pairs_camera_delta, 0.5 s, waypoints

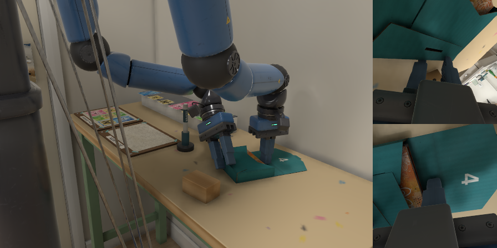R 221 94 893, 0 94 34, 95 -11 29, 0. L 100 99 829, 20 92 -33, 63 -38 -68, 27. Base. Camera 410, 0 -94 -34

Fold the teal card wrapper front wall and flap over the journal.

R: position x=+72 y=-10 z=+25 rotation rx=-0.2 ry=-1.2 rz=+1.4 grip=+49 | L: position x=-1 y=+5 z=+2 rotation rx=+0.6 ry=-0.1 rz=+0.6 grip=-1 | base forward=+0 left=+0 turn_left=+0.0
